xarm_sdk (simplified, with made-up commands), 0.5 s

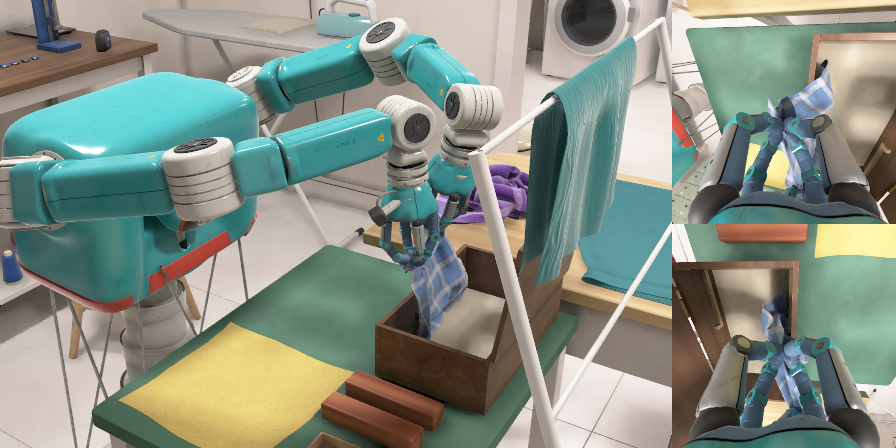R 554 16 164, 9 1 -100, -69 72 -6, 5, tips 0 -11 118, 10 0 118, 0 8 123, -8 0 123. L 528 143 165, -25 -1 -97, 69 70 -19, 2, tips 0 8 120, 9 0 115, 0 -7 121, -8 0 121. Base. Camera 1025 -934 737, -48 76 -44, 85 53 -1
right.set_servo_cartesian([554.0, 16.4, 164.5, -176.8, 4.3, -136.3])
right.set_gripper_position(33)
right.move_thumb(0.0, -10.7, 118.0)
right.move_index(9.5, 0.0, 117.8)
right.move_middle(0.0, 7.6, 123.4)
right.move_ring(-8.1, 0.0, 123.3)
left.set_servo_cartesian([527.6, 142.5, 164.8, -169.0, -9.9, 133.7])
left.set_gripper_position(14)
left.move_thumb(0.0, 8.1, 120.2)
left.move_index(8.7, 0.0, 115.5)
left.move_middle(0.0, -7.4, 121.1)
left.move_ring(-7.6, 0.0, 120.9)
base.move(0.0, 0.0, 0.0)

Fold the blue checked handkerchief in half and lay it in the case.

right.set_servo_cartesian([604.1, 15.4, 122.6, -173.0, 8.0, -135.8])
right.set_gripper_position(0)
right.move_thumb(0.0, 9.6, 102.2)
right.move_index(-22.1, 0.0, 89.7)
right.move_middle(0.0, -34.4, 77.9)
right.move_ring(33.9, 0.0, 77.2)
left.set_servo_cartesian([589.0, 142.7, 122.5, -176.3, -2.8, 134.4])
left.set_gripper_position(0)
left.move_thumb(0.0, -17.8, 98.8)
left.move_index(-11.8, 0.0, 98.3)
left.move_middle(0.0, 30.3, 81.8)
left.move_ring(30.3, 0.0, 82.1)
